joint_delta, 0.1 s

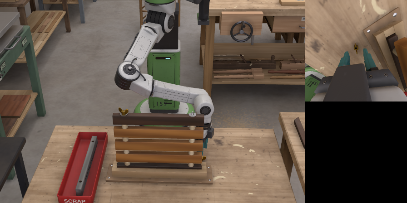R joints 26 74 -116 115 63 -74 28, 726 195 803, 0 0 -100, 92 -38 0, 43. Torso joints 451. Base. Camera 2206 86 1967, -85 -6 -53, -6 100 -2

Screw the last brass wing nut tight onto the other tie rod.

R499489493489490505504500 B500500500
